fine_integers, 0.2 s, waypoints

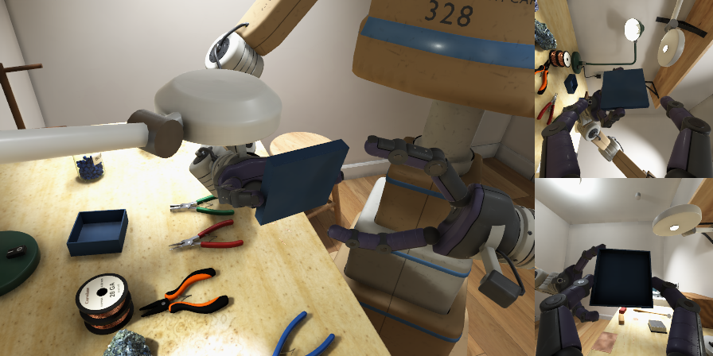R 506 -146 242, 49 75 45, 83 -56 3, 79, tips 0 -50 146, 0 46 147. L 488 -82 244, 29 -95 14, 8 17 98, 107, tips 0 62 146, 0 -62 146. Camera 802 -35 470, -74 -35 -57, -46 89 4
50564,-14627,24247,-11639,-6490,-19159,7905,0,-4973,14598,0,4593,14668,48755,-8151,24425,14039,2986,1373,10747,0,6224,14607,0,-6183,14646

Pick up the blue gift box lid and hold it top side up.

50577,-14620,24262,-11648,-6514,-19159,6462,0,-3756,14588,0,2680,14532,49072,-8996,24570,14014,3016,1341,9764,0,5524,14657,0,-5333,14796
